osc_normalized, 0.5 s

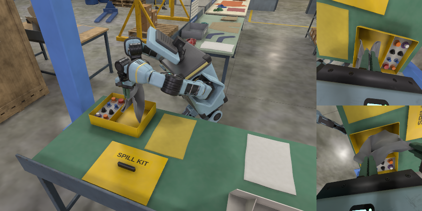R 428 7 330, -1 0 -100, 70 72 0, 2. L 534 105 290, 0 0 -100, 71 -71 0, 6. Base. Camera 753 1164 996, -30 -75 -59, -92 38 -1

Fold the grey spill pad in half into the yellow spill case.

[-0.053, 0.062, 0.311, 0.000, 0.000, 0.000, 0.98, -0.065, 0.063, 0.274, 0.000, 0.000, 0.000, 0.93, 0.000, 0.000, 0.000]
